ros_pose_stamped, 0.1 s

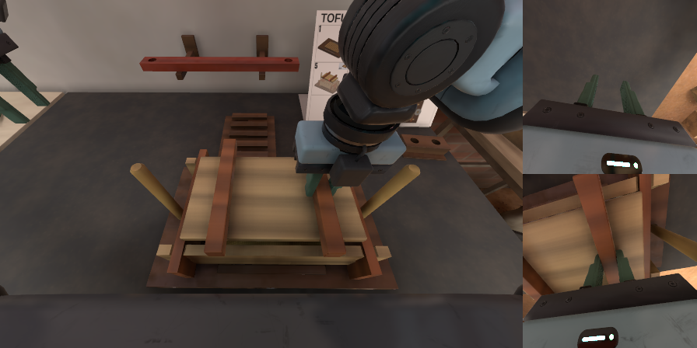R 380 -98 147, 0 1 -100, -1 -100 -1, 24. L 509 416 212, -1 -1 -100, -100 2 1, 40. Base. Head 0 55. Camera 228 0 406, 57 0 -82, 0 -100 0
right_pose: {position: {x: 0.3804, y: -0.0984, z: 0.1470}, orientation: {x: -1.000, y: 0.003, z: 0.002, w: 0.005}}
right_gripper: {position: 0.0237}
left_pose: {position: {x: 0.5094, y: 0.4164, z: 0.2121}, orientation: {x: 0.701, y: -0.713, z: 0.000, w: 0.007}}
left_gripper: {position: 0.0404}
base: {forward: 0.0000, left: 0.0000, turn_left: 0.000}
head: {pan: -0.001, tilt: 0.959}

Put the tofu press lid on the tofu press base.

right_pose: {position: {x: 0.3803, y: -0.0985, z: 0.1420}, orientation: {x: -1.000, y: 0.007, z: -0.003, w: 0.009}}
right_gripper: {position: 0.0000}
left_pose: {position: {x: 0.5094, y: 0.4162, z: 0.2125}, orientation: {x: 0.701, y: -0.713, z: 0.000, w: 0.006}}
